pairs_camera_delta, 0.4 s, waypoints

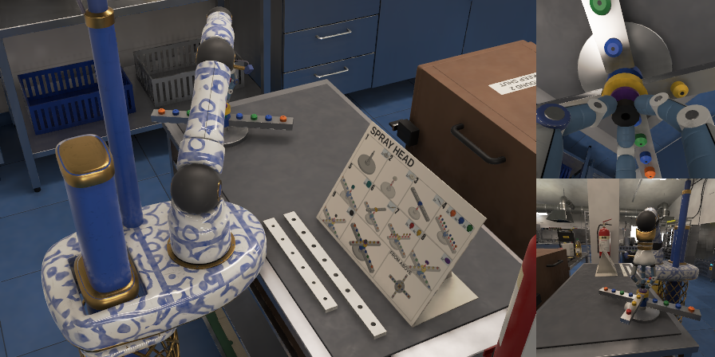R -141 -245 2063, -2 79 61, -78 37 -51, 20, tips 0 -18 146, 16 9 147, -16 10 146. Base. Camera 1206, 0 -79 -61

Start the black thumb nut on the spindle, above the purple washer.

position x=+0 y=+5 z=+4 grip=-15 thumb thumb_x=-1 thumb_y=+9 thumb_z=-4 index index_x=-14 index_y=-7 index_z=-7 middle middle_x=+15 middle_y=-8 middle_z=-7 | base forward=+0 left=+0 turn_left=+0.0
